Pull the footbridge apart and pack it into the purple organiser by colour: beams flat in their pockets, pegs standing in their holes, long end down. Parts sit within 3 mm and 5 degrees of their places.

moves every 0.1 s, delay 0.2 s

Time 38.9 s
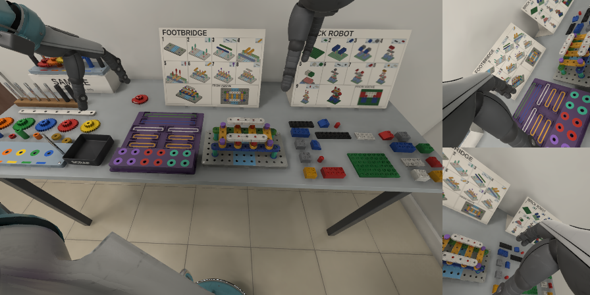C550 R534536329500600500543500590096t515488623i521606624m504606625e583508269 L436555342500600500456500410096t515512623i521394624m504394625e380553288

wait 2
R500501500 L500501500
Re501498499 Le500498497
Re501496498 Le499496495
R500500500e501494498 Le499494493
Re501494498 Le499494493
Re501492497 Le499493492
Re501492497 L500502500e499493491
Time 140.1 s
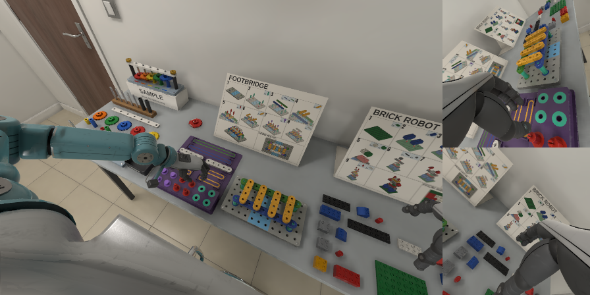C550 R605601277500600500544500590096t515488623i521606624m504606625e631538192 L485638333507600502403507477031t515476624i524430626m507430625e396560308

L559492481500517501500
L559493481500518501500e549516524
L559493480500519501500
L559493481500519501500
L559494480500518501500
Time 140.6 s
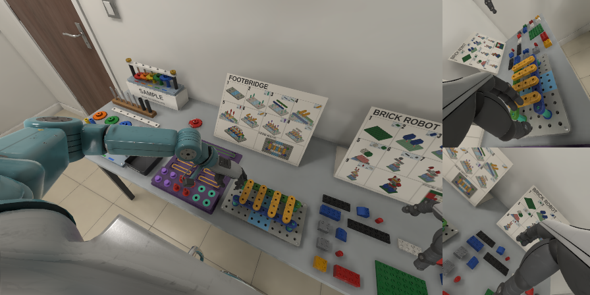C550 R605601277500600500544500590096t515488623i521606624m504606625e630538192 L516633323505600500400505508031t515476624i524430626m507430625e420571320

L559494480500517500500
L559495481500516500500
L558498481500514501500
L551505483500511501500
L541512486500508500500
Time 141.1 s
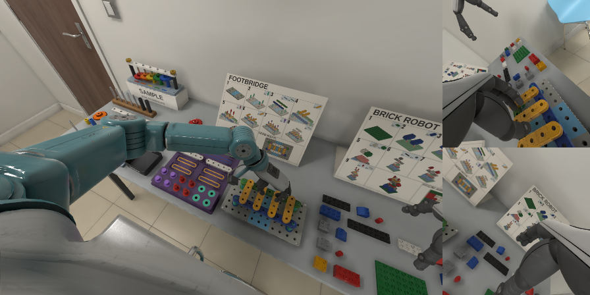C550 R605601277500600500544500590096t515488623i521606624m504606625e630538192 L547631312503600499407503537031t515476624i524430626m507430625e453574324

L524516492500504499500
L510517496
L501512500
L500505500
hold
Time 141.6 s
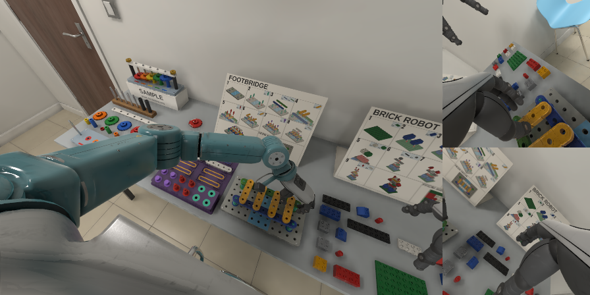C550 R605601277500600500544500590096t515488623i521606624m504606625e630538192 L558638308502600498410503544031t515476624i524430626m507430625e467577319

hold
L500505501
L500510502500501500500
L501512501
L501511501
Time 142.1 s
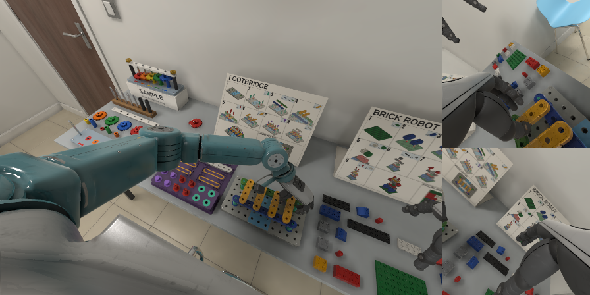C550 R605601277500600500544500590096t515488623i521606624m504606625e630538192 L558640309503600498411503545031t515476624i524430626m507430625e467578318

L500509500e502500499
L500506500
hold
hold
hold
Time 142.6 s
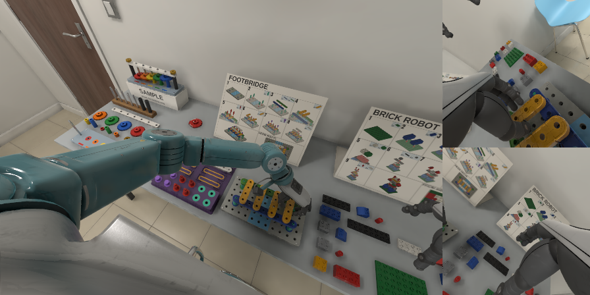C550 R605601277500600500544500590096t515488623i521606624m504606625e630538192 L559644309503600498411503545031t515476624i524430626m507430625e468579317

L499500500t501494500i500506500m500505500
hold
Li500506500m500505500
Lt500495500i500507500m500506500
Lt500498499i500503499m500501499
Lt500494498i499503498m500502498
